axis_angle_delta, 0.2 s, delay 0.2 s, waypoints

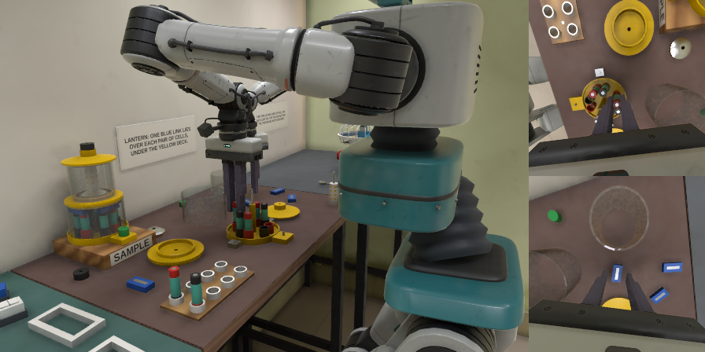R 502 -183 44, 0 0 -100, -42 -91 0, 42. L 411 12 68, 0 0 -100, 100 -1 0, 16. Base. Camera -83 740 367, 48 -84 -25, -87 -49 -2

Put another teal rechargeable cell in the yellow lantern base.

right rotation: 0.06 0.01 1.00 0.8
left position: 0.0 0.0 -1.1; rotation: 0.14 -0.64 -0.75 0.5; gripper: 1.4
base: 0.0 0.0 0.0
